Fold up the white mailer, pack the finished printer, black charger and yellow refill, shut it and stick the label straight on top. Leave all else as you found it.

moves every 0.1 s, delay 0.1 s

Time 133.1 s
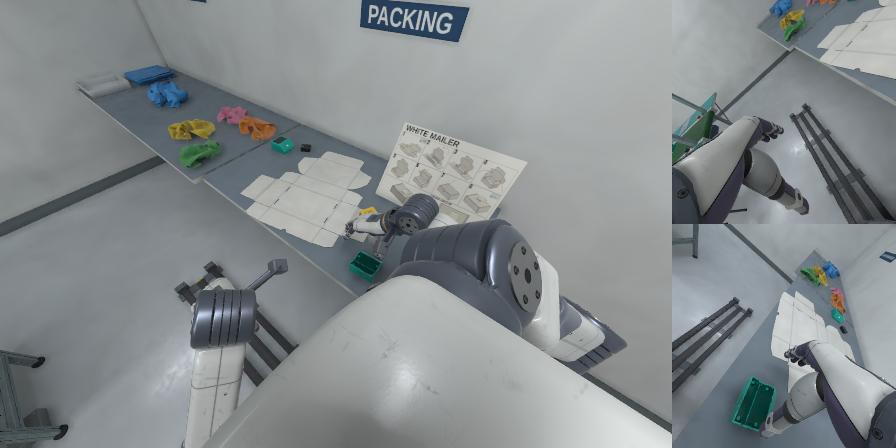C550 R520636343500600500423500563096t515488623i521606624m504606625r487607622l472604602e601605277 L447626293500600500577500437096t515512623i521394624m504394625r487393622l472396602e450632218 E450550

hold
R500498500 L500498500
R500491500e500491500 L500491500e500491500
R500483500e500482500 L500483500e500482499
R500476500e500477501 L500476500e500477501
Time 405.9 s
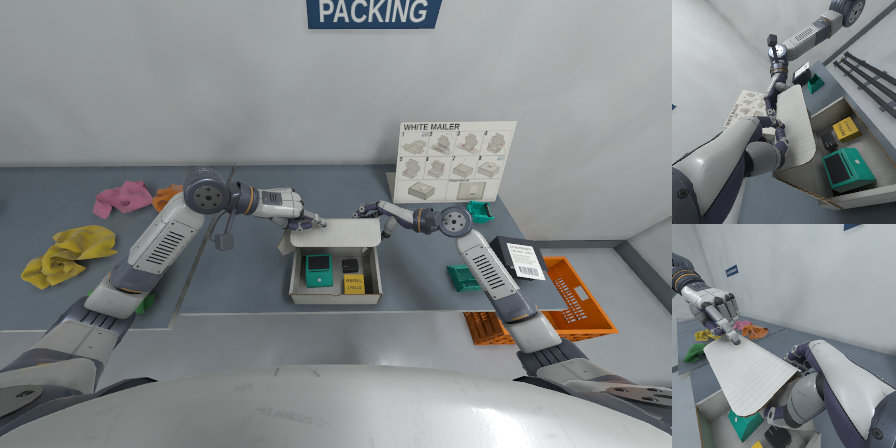C553 R520624338430569482454476585063t517506624i521584625m504584626r488585621l473583611e603621258 L477613333518597518405522479000t532422594i528390621m505460564r490462559l478463554e393608271 E500553

R518499495505507490500t501505500
R519499497505507489500
R519499500505507489500t500504500
R517499502505506489500t499503500 Li501503500
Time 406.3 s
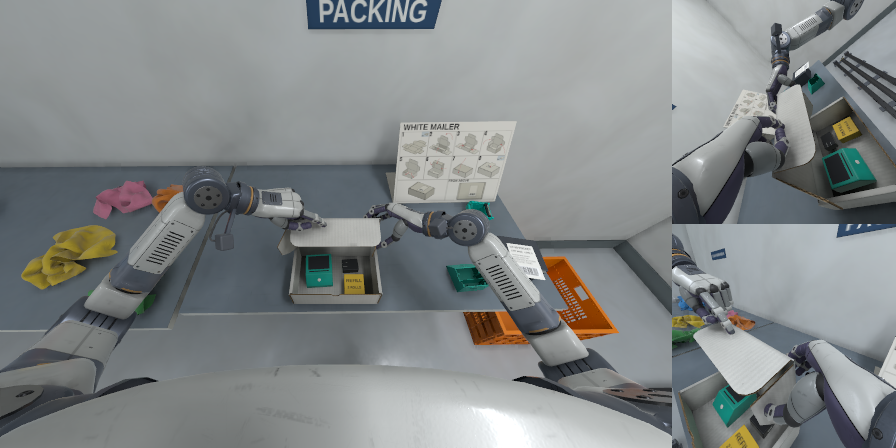C553 R528624337439579493458476588060t517510624i521584625m504584626r488585621l473583611e609618253 L477613333518597518405522479000t532422594i528390621m505460564r490462559l478463554e393608271 E500553

R510500502503504493500
R504500501t498501500
hold
Li500502501
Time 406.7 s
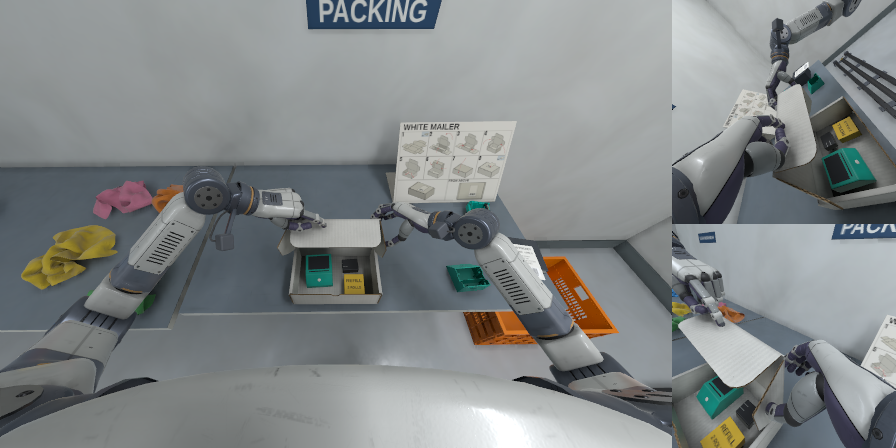C553 R531624337443582497460476588058t515511624i521584625m504584626r488585621l473583611e611616253 L477614333518597518405522479000t532422594i529390620m505460564r490462559l478463554e393608271 E500553

hold
Rt500499501
Li500503502
R499501501t500499500
Li499504502
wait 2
Rt500499500
hold
L495496502500501501500i498503501
L489485505500502501500
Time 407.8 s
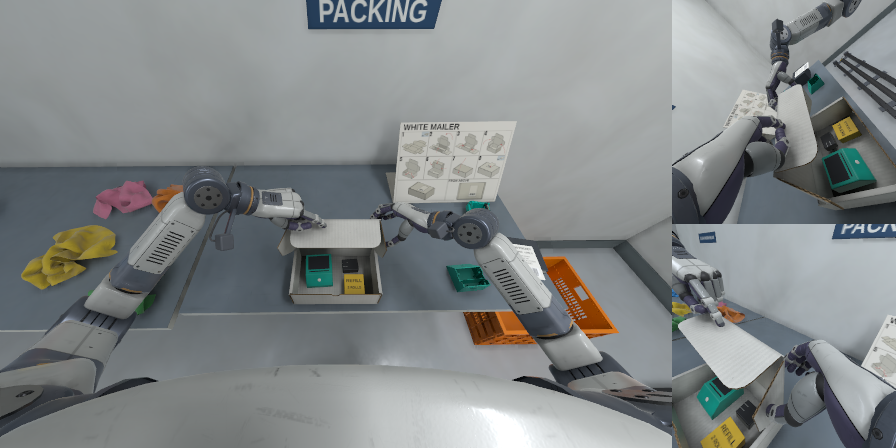C553 R530624338443582497460476588060t515509624i521584625m504584626r488585621l473584611e611617253 L477613333518597518405522480000t532422594i529390621m505460564r490462559l478463554e392608271 E500553

L477482506499502499500
L464489505498502496500i500499500
L455498503498501493500i501497499e479494474
R499500499t501500500 L452503502498501491500e482497469
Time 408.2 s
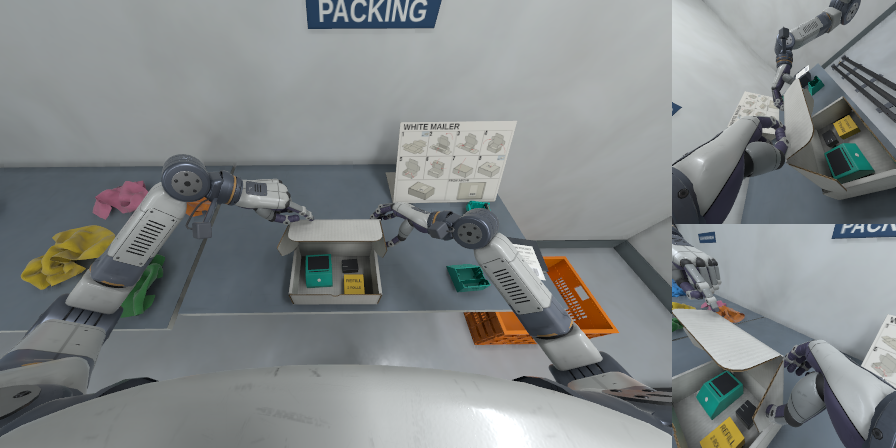C553 R530624337443582497460476588060t515509624i521584625m504584626r488585621l473584611e611617252 L466608334522596516405525482000t532422594i528392622m505460564r490462559l478463554e386604267 E500553

L453511500497501489500e485500467
L457521498497501488500e491504467
L466533496498501487500
Rt501500500 L478543493499500486500
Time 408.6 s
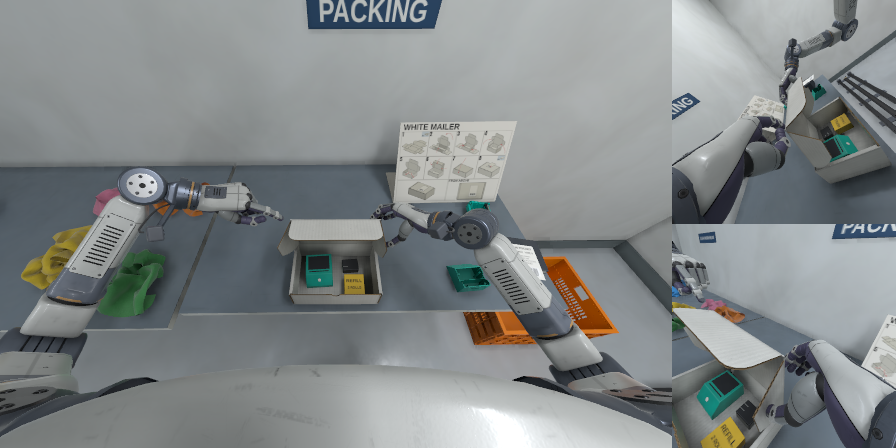C553 R530624337443582497460476588060t515509624i521584625m504584626r488585621l473584611e611616252 L448614334538592512410540482000t532422594i528390621m505460564r490462559l478463554e382606253 E500553

L493547491499499487500
L506543491500499490500
R499499499501501499500t501501500 L514530491500499494500
R496497498501502497500 L515513490500498499500
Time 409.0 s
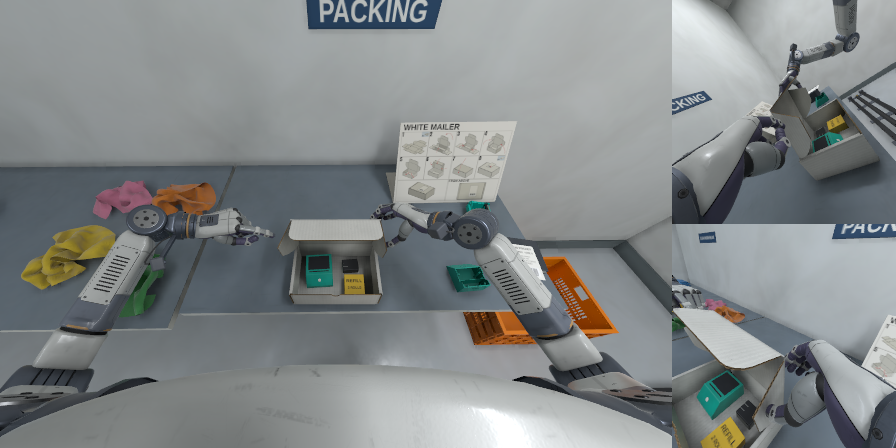C553 R530624337444583497460476588060t515509624i521584625m504584626r488585621l473584611e611617252 L448633330554583513419555481000t532422594i528390621m505460564r490462559l478463554e389615243 E500553

R494495497502504496500 L514501490500498502500
R493494496502504495500 L514497491499497502500
R493494496502504495500 L516498492499495501500
R494494497502504495500 L517500493500493499500
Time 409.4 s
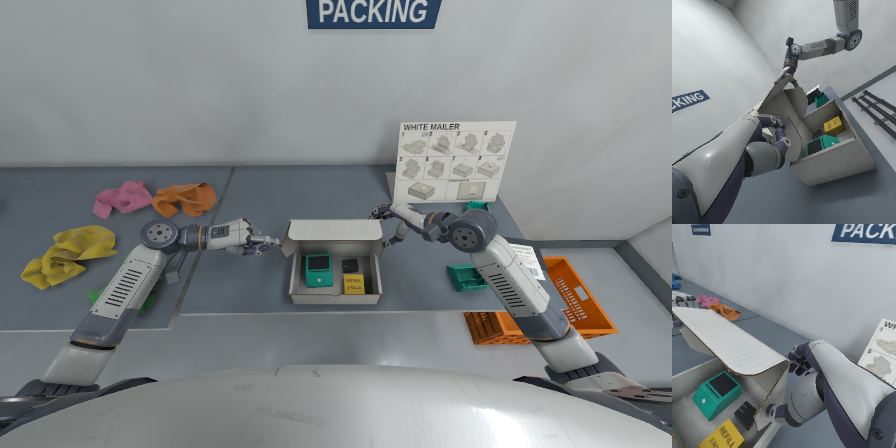C553 R528623336449586502463476590060t515509624i521584625m504584626r488585621l473584611e609618253 L453633327552585514419553477000t532422594i528391622m505460564r490462559l478463554e389615239 E500553

R495495497502504496500 L514500495501494499500
L507500497501497499500i501499499
Rt502500500
hold
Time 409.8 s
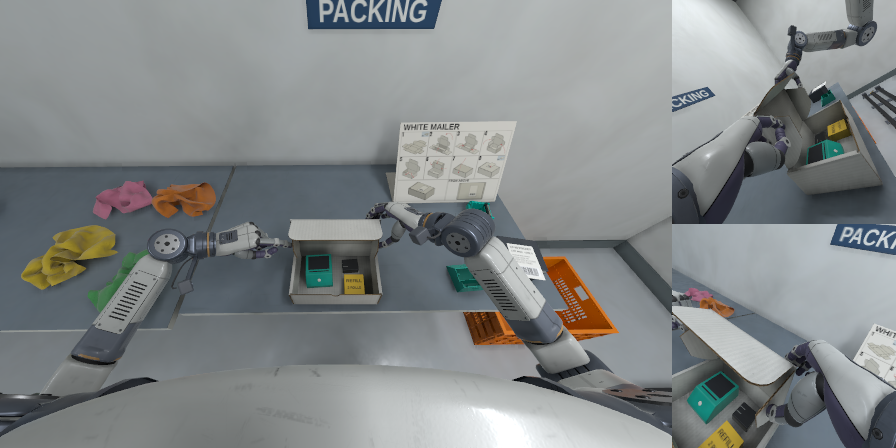C553 R527621336453588506466475591060t514509624i521584625m504584626r488585621l473584611e607619253 L457633325551584518421555472000t532422594i528391621m505460564r490462559l478463554e391617236 E500553

Li501499500
hold
hold
L501500500i501498500
L501500499
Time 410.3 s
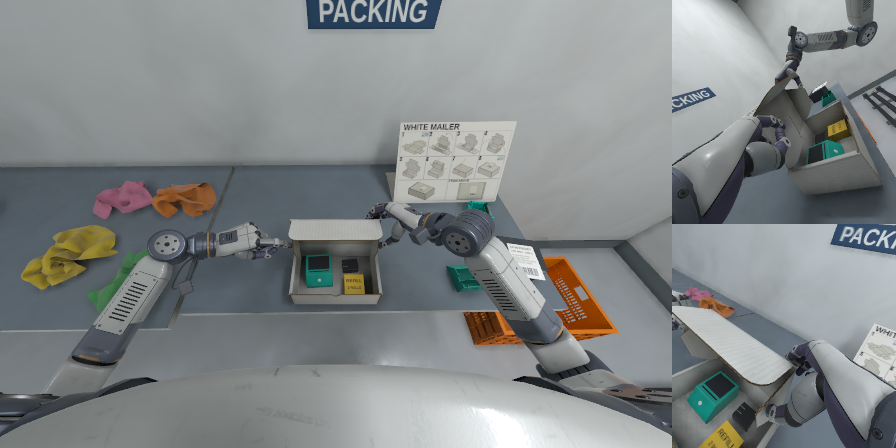C553 R527621336453588506465475591060t515509624i521584625m504584626r488585621l473584611e607619253 L457633325552584518421555473000t532422594i529391622m505460564r490462559l478463554e391617236 E500553

hold
Li500497499
Li500499499
hold
R500500499 L500501500i500498499
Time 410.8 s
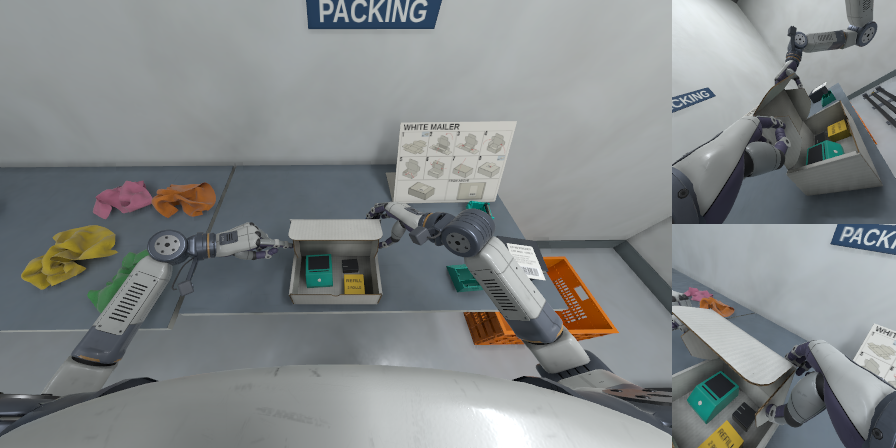C553 R527621336453588506465475591060t515509624i521584625m504584626r488585621l473584611e607619253 L457633325552584518421555473000t532422594i529390622m505460564r490462559l478463554e391617235 E500553

R500501494501500500500 L499504497500499500500i500498499
R500502488503500500500 L499509493500498499500
R500505481506500500500 L499514489501497498500
R500507478508500500500 L500518487501497498500i500501500
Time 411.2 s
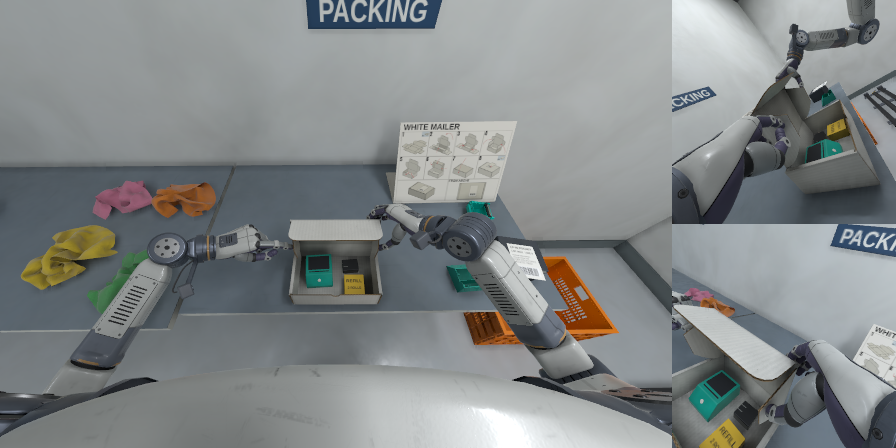C553 R527622332453588508465473590060t515509624i521585625m504584626r488585621l473584611e609619247 L457635323552583519422556471000t532422594i529388621m505460564r490462559l478463554e392617231 E500553

R500511478508500500500 L500520487501496498500
R500514481508500500500t501501500 L500522489501496498500
R500518484509500500500i500498500 L501524490501496497500
R500520486509500500500i500497500 L501524492501496497500
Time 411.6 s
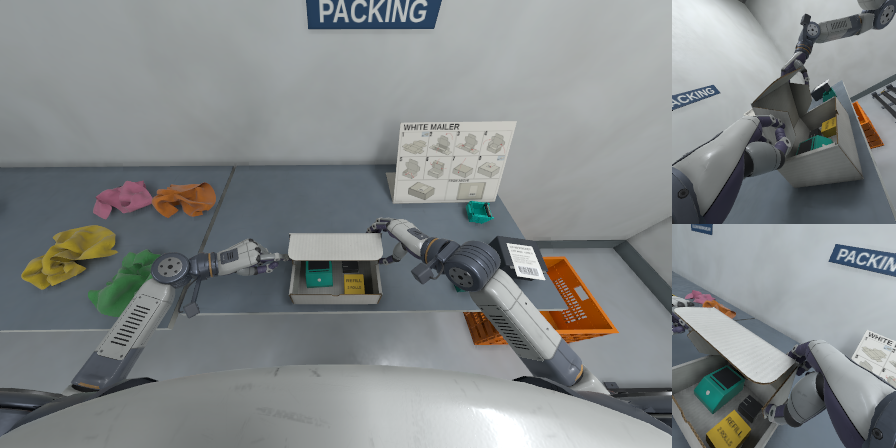C553 R527626325452586519466462586061t515510624i521587625m504584626r488585621l473584611e610619233 L457644318554581523426559468000t532422594i529390621m505460564r490462559l478463554e396620222 E500553

R500521487509500500500i500496500 L501523493501496498500
R500522489508500500500i500495500 L502522496501496498500
R499521492507500500500 L501519498501496498500
R499517495506500500500i500495500 L501515499i499500501
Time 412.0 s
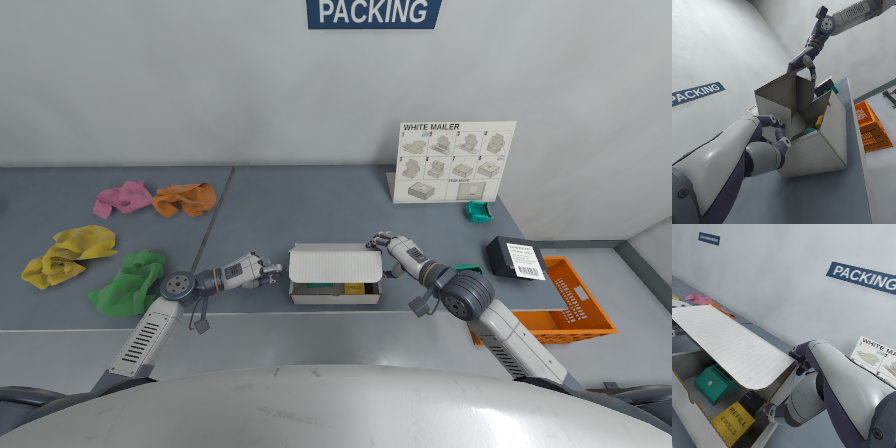C553 R527634320452582530466451580061t516509624i521586625m504584626r488585621l473584611e609617221 L458653316556578528430562465000t532422594i529390621m505460564r490462559l478463554e403623217 E500553

R500511498m500500499 L501508499500499500500
Ri500495500
Rt500501500
hold
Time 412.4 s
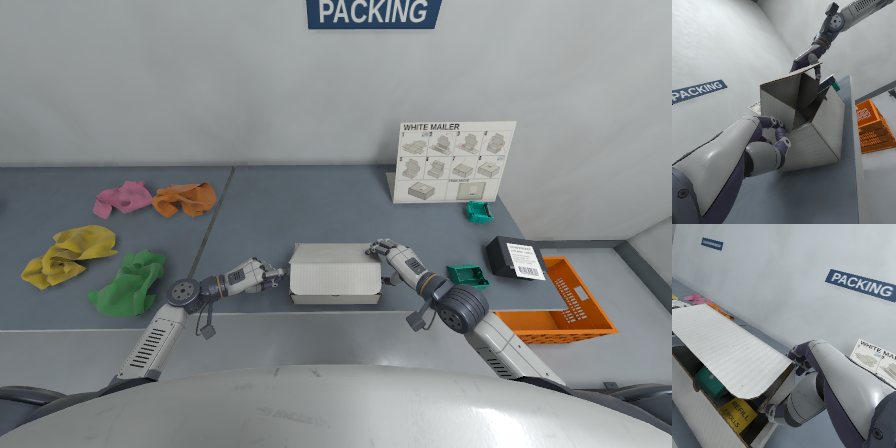C553 R527637319452581534466447578061t516509624i521585625m504584625r488585621l473584611e609617219 L458656316556578529431563464000t532422594i528391622m505460564r490462559l478463554e404623216 E500553

Ri500495501 Li500500499
Rm500500501 Li501500499
L500500501i501498499
Ri499495500
L500500501i501497499
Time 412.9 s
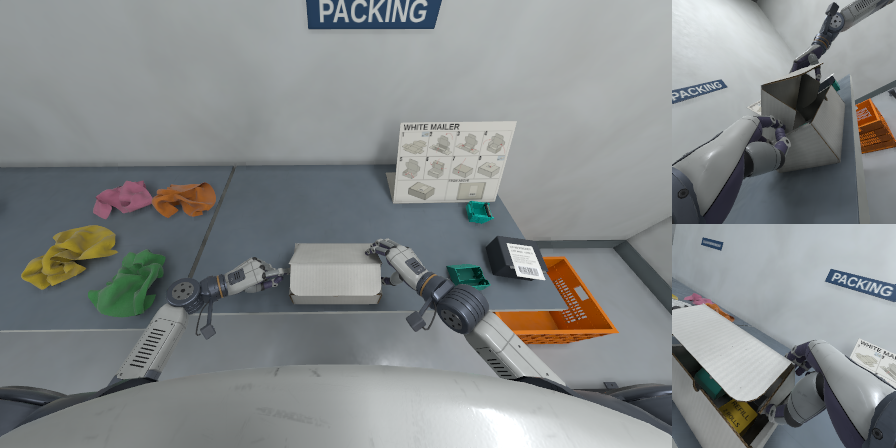C553 R527637319452581534466447578060t515509624i522584626m504584626r488585621l473584611e609617219 L458656316556578529431563464000t532422594i529391622m505460564r490462559l478463554e404623217 E500553

hold
hold
hold
R502502499t500496501i500501500m500504500r500504500l499507498 L492489492501498500500i500498499
R503503498t500495501 L485478483502497501500
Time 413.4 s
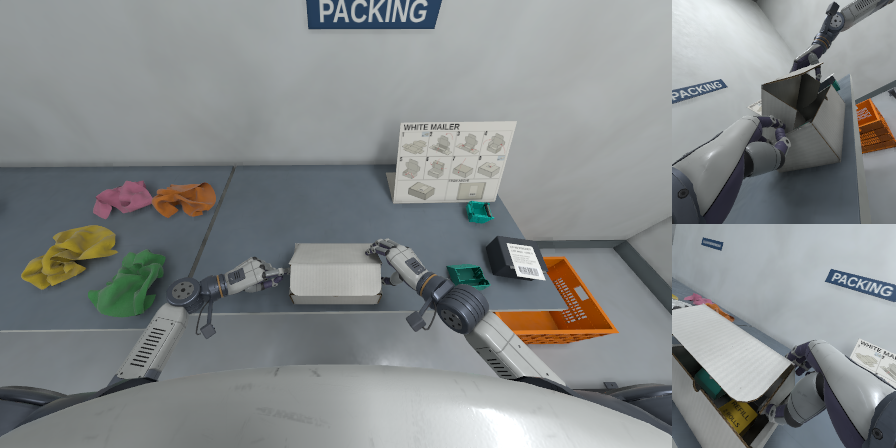C553 R527637319452581534466447578060t515509624i521584626m504584626r488585621l473584611e610617219 L458656316556578529431563464000t532422594i529390621m505460564r490462559l478463554e403622215 E500553

R504503497i500502500 L484469473504496502500i500498499
R505502497t501497500 L488465468504495502500i500500501
Rt501497500m500499500r500497500l500498500 L497464465505494501500i500501501e499475453
Rt501505500i500495500m500497500r500494500l500494500 L507468465505494501500
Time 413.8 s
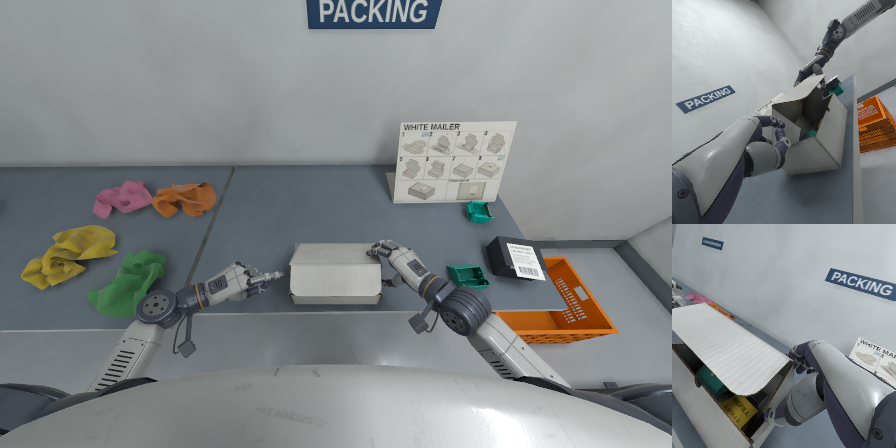C553 R529638318452581534466448578071t515504625i521590626m504588626r488589621l472590609e611615218 L452640303551577538432563462000t532422594i529389621m505460564r490462559l478463554e401613198 E500553

Rt501512500i499491500m500495499 L523480470506494502500
Rt501515499i499490500 L536492476506494502500
Rt501512499i499490500m500495499r500498500l500499500 L545501486505496502500
Ri500491500m500494500r500495500l500496500 L547506494503498501500
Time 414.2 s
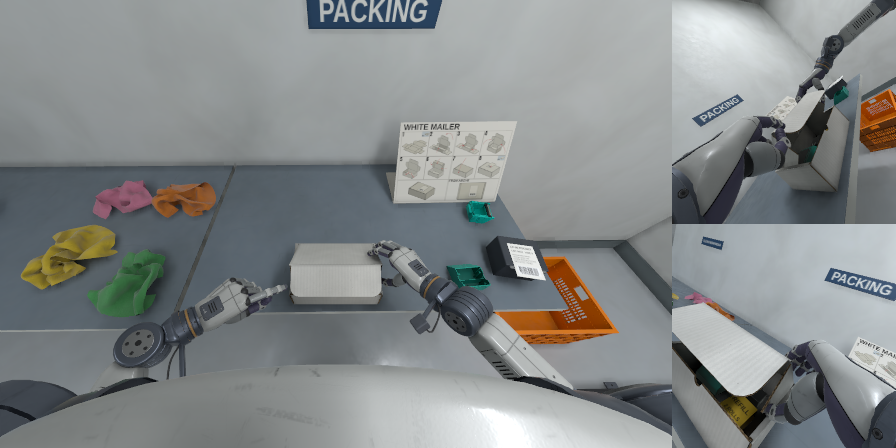C553 R529638318452581534466448578056t515514625i521586626m504585625r488583621l472584609e611615218 L463635293546575547434564462000t532422594i529390622m505460564r490462559l478463554e410609184 E500553

Rt500502500i500491500m500493500r500492500l500493500 L542510503501499500500
Rt500499500l500493500 L534514508
Rt500497500i500495500m500497500 L522519511
Rt501497500 L512523513
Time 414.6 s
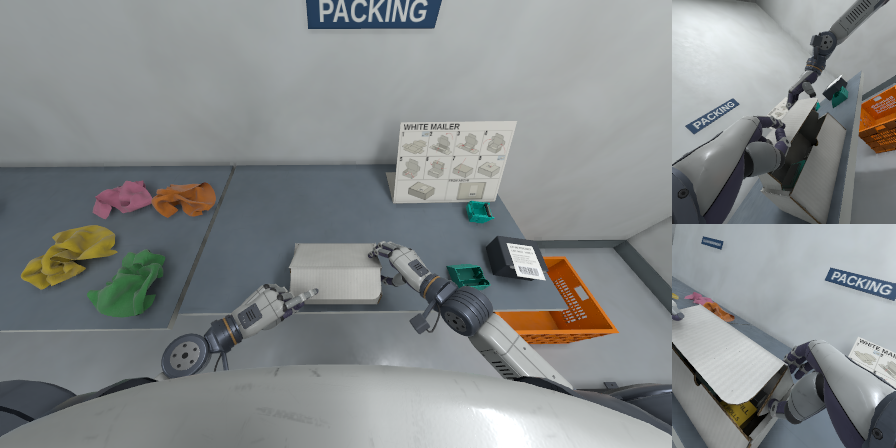C553 R529638318452581533466448578050t514516624i521581626m504580625r488576621l472577609e611615218 L479640295544575549434564462000t532422594i529390622m505460564r490462559l478463554e418616187 E500553

R500500498499500499500t501497500i500497499 L504521514
R499500497498499498500t501497500i500498499 L500517515e507511513
R498501495496499497500 L499515513e506509511
R498502494494499497500t501498500i500499500 L500514510
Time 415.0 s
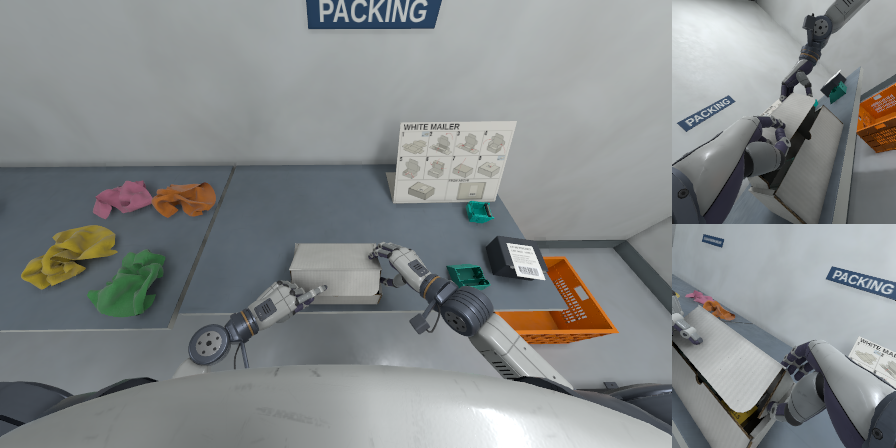C553 R529638317454583531464451579053t514512624i521581625m504580625r488575621l472576609e611615219 L480649302545575549434565462000t532422594i530389621m505460564r490462559l478463554e420621193 E500553

R498502495 L500510505i498501500
R499501497498500499500t501499500m500499500
Ri500499500
Li498502500
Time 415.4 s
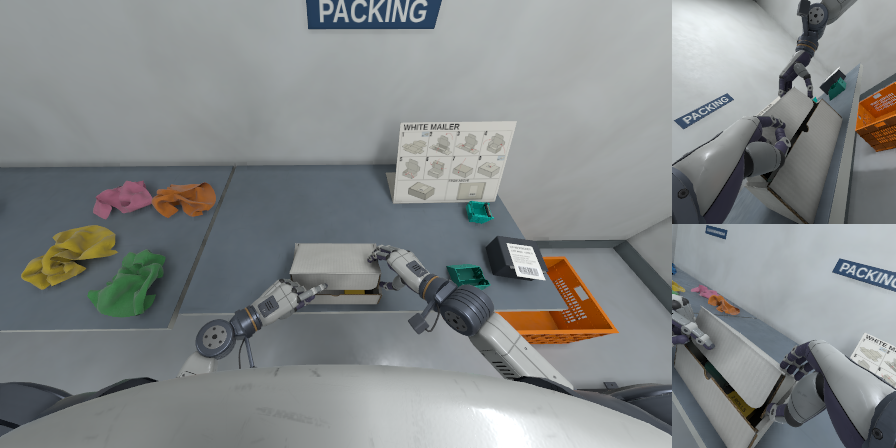C553 R529639315456585528463455581055t515511624i521581625m504580625r488575621l472576609e610616219 L480651303545575549434565462000t532422594i530389621m505460564r490462558l478463554e421622194 E500553

Rt500499500
R499501498498499498500m500499500 L499502501
R498502495494499496500 L499506500i497502501
R496503493491498494500t500497500i500505500m500506500r500511500l500509500 L500509499i497503501
R496503492490497493500t500495500i500508500m500508499r500512501l500514500 L500508497i497503501
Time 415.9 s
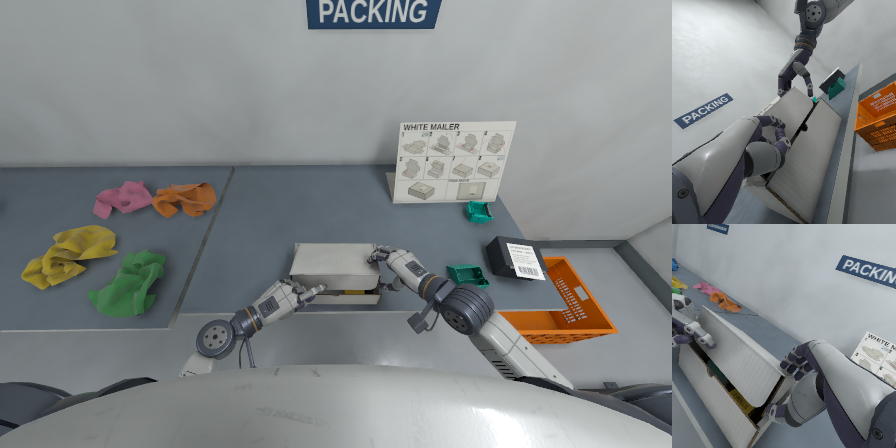C553 R528639314460589521460462583058t515510624i521582625m504583626r488577621l472578610e610617221 L480653302545575549434565462000t532422594i529391621m505460564r490462558l478463554e421622194 E500553

R496504492490497493500i500509500m501508499r500508501 L499507497i497502501
R495504493490497493500i500506500m501505499r500508500 L499507496i498502501
R493505493489496493500m501502500r501508500 L495502491i499501501
R492508492487495492500r501509499l500501500 L487494482498501501500i500499500
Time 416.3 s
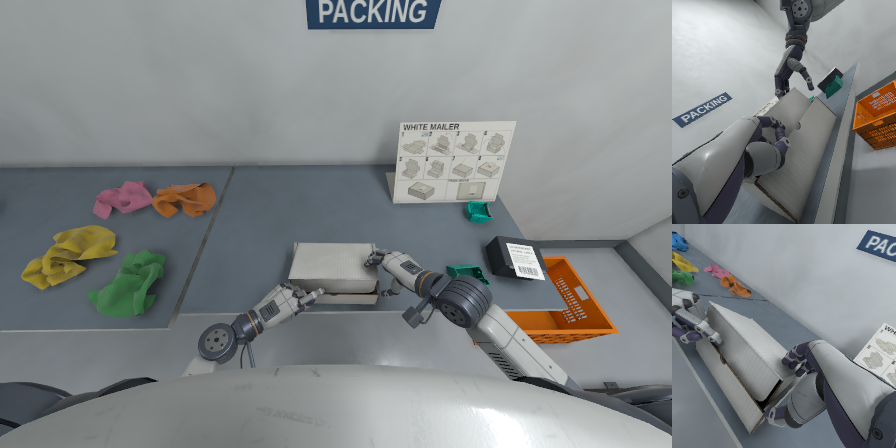C553 R528641310468594509454476586072t515505624i521592625m504593624r486585622l472590609e609618228 L480656301545575549434565462000t532422594i527394622m505460564r490462558l478463554e422620192 E500553

R493510492488495492500i501499500m500497501 L474484479495502501500i501496499
R493512494490495493500i500497500m500495501r502508499 L462476485492504501500i502497499
R495513496492496494500i500496500m500494501r501500500 L453475498490506502500
R497515498494497496500m500494500r500497501 L451481513488507504500i501499500
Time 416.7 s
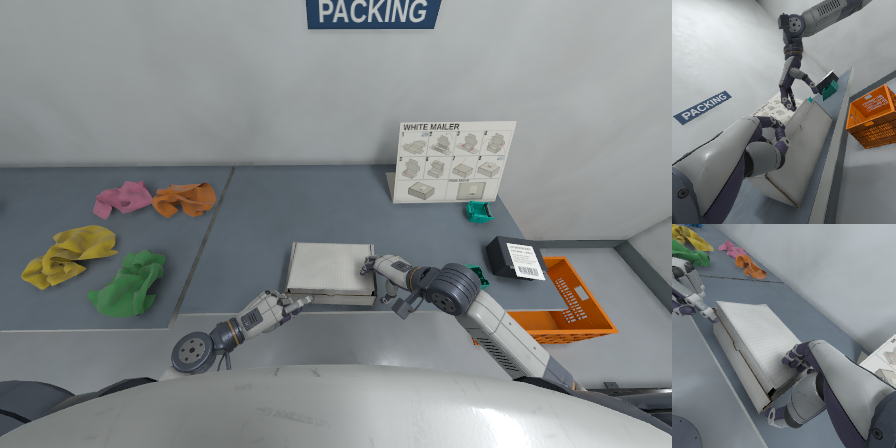C553 R526646307479597492447496585071t515505624i521590625m504592625r488593621l472590609e608621236 L466647294545580539430559460000t532422594i528391621m505460564r490462559l478463554e407612190 E500553

R499512499496498498500m500495500r499496501 L455488525488507506500
R500507499498499499500m500496500 L463492533490505506500
L475495529493503504500
Rm500497501r500498500 L488498515
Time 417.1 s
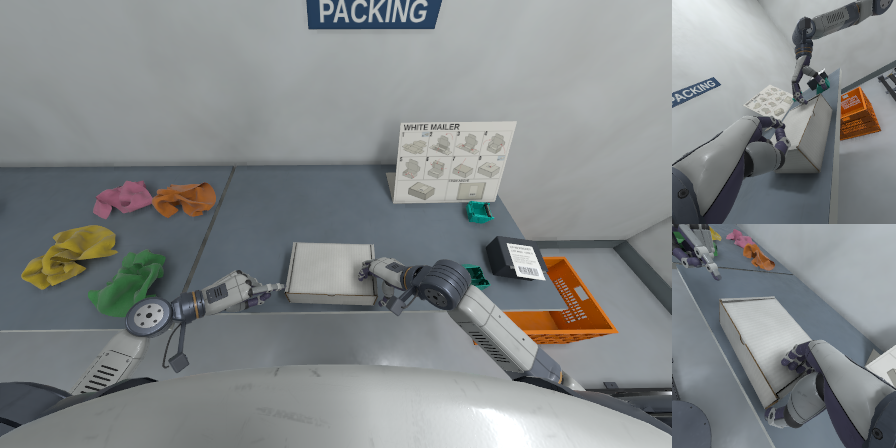C553 R525648306481598490446498584069t515505624i521588625m504589625r488590621l472590609e607621237 L451644303542587525424549458000t532422594i529390622m505460564r490462559l478463554e390609207 E500553

L498500504499500501500
hold
Rr499498500
L500500500
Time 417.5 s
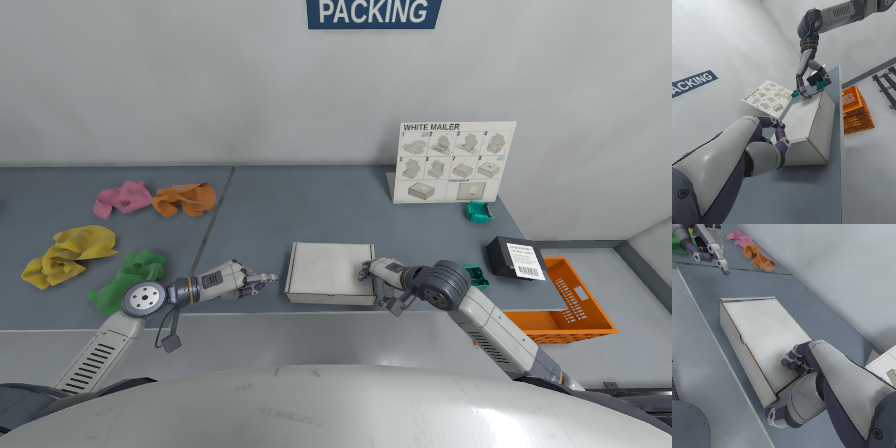C553 R525648307480598490446498584069t515505624i521588625m504589625r488589621l472590609e607621237 L449643305541588523423547457000t532422594i529390622m505460564r490462559l478463554e389609208 E500553

hold
R501500498t500512500i500487500m500487500r500488500l500489500 L507500496500500502500
R501492498m500488500r500487500 L520499488500500507500
R501484498t500512500i500488500m500488500r500488500l500489500 L533499482500500510500e502500495
R501478498t500510500m500490500r500494500l500491500 L541501479500499513500e512509494
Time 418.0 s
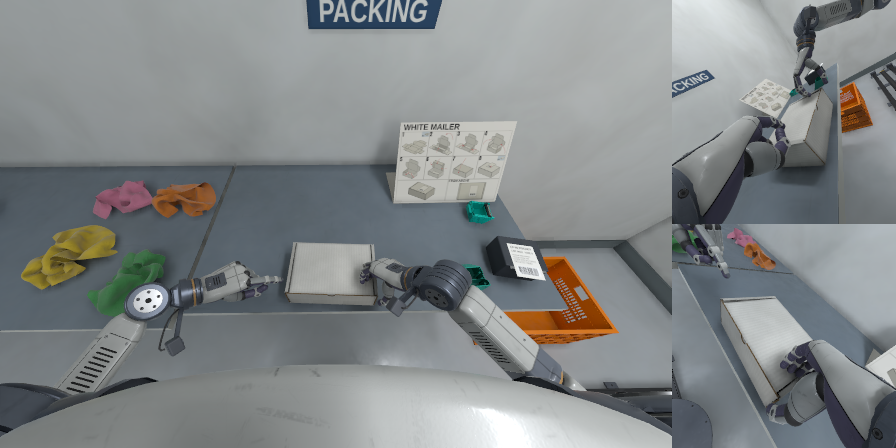C553 R525646306481597488446499584048t515515624i521577625m504578625r487578621l472580609e607621238 L454643302535591522420542457000t532422594i529390622m505460564r490462559l478463554e389608206 E500553

R507480502501501500500t500508500i500495500m500495500r500495500l500495500 L544505481501497514500e527521494
R519484511505501501500t500502500i500495500m500495500r500495500l500496500 L544510485502496515500e542530493
R532492517509501503500t500503500l500498500e525480483 L537514491502496513500e546529494
R542499518513500505500t500503500m500498500e533469469 L528518496501498509500e538521495
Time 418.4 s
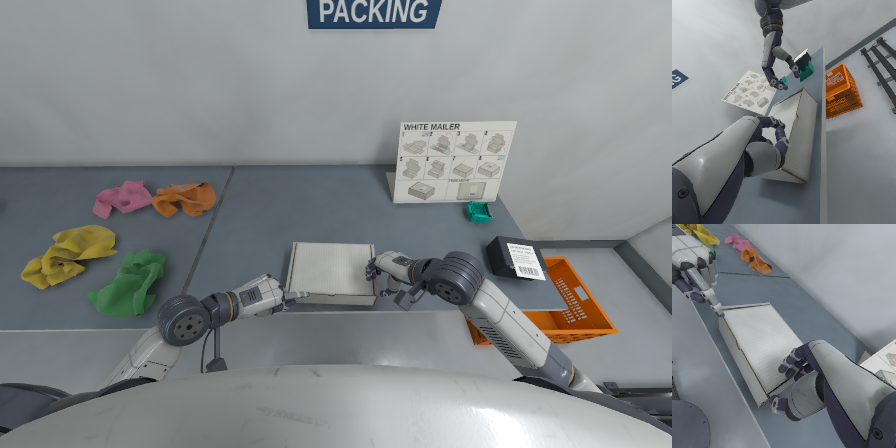C553 R531638308480598493446495584034t515522624i521571625m504571625r487571621l472573609e613616237 L472646295516596524415526454000t532422594i529390622m505460564r490462559l478463554e404619204 E500553

R544503514514499507500t500502500e535461464 L519522499500499505500e525512497
R538505508514497508500t501505499i500497500m500498500 L510524501e513506499
R532506502513497508500t500499500i500499500m500499500 L504519505
R529506499512497507500t500499500i500501500m500501500 L501509509
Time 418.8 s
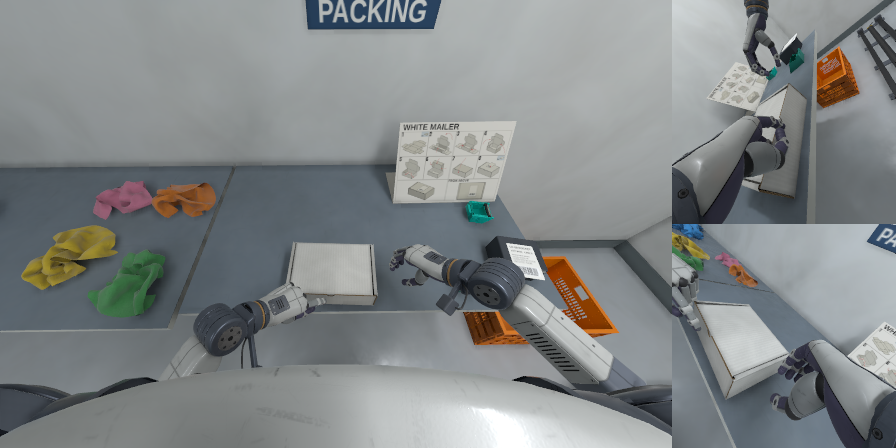C553 R547639314470595511446474580028t515526624i521568625m504569625r487570621l472572609e627599225 L478656295510596524414521453000t532422594i529390622m505460564r490462559l478463554e411623204 E500553

R526504498510497507500i500501500m500501500 L501502511
R523505500509499506500i500501500e532438519 L501500510
R522506501509501505500e530427542 L500500509
R526505497509501506500e521431544 L499500510
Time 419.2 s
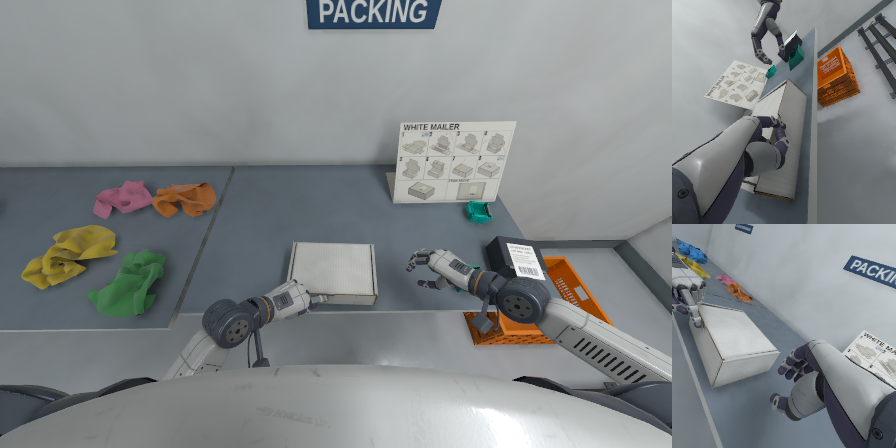C553 R557641314461589523447458574030t515524624i521569625m504570625r487570621l472572609e640573233 L479657299510596525414521453000t532422594i530392622m505460564r490462559l478463554e412625208 E500553

R532503493511499508500e510450529 L499500512
R540504491513501508500 L500500513i497498499
R547505491515504508500 L500500513
R551506491515508506500 L498495507i496497499
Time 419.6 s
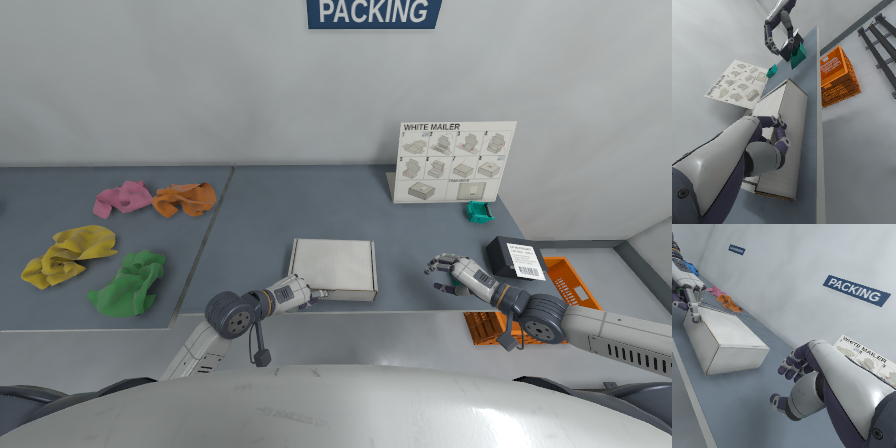C553 R574643312452578540455439565030t515524624i521569625m504570625r487570621l472572609e643557241 L479657303510596525414521453000t532422594i531392622m505460564r490462559l478463554e412626213 E500553

R551506494514510505500 L495487499i496496499
R551505496514513504500 L488474497i496497499
R551504497513514503500 L479463500i497498499e483494506
R552505497512515503500 L469464510497503498500i500501500e471490521
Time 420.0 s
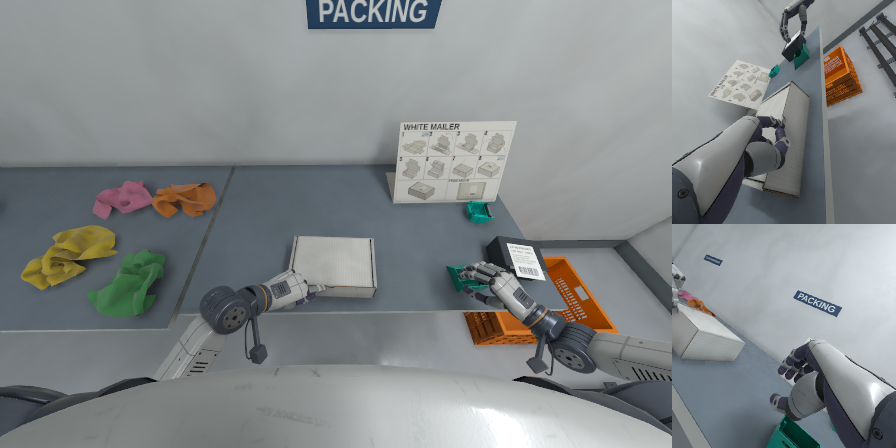C553 R596644310456565562469424558030t515524624i521569625m504570625r487570621l472572609e643559239 L474647303510596525414521453000t532422594i526389621m505460564r490462559l478463554e408625213 E500553

R553505498511514504500 L461472521493507495500i502501500e460485535
R552506498510513505500 L458482529491509494500e460482541
R552507498509511507500 L459489530491509493500e470484539
R553508496509508509500 L472494521493507495500
